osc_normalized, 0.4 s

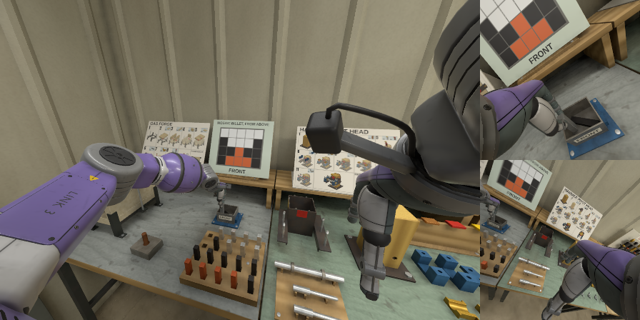R 409 -17 1103, 0 0 -100, 100 0 0, 96, tips 15 -12 123, 21 106 124, 4 106 125, -13 107 122. L 687 420 844, 5 2 -100, -95 -31 -5, 2, tips 16 -35 124, 16 -58 125, 6 -45 63, -10 -43 56. Base. Camera 188 46 1280, 82 46 -34, 49 -87 0

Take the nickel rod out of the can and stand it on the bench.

[0.000, 0.000, 0.000, 0.000, 0.000, 0.000, -1.00, 0.000, 0.000, 0.000, 0.000, 0.000, 0.000, 0.000, 0.000, 0.000, 0.000, 0.000, 0.000, -0.026, -0.008, 0.133, 0.000, 0.000, 0.000, 1.00, 0.000, 0.000, 0.000, 0.000, 0.000, 0.000, 0.000, 0.000, 0.000, 0.000, 0.000, 0.000, 0.000, 0.000, 0.000]
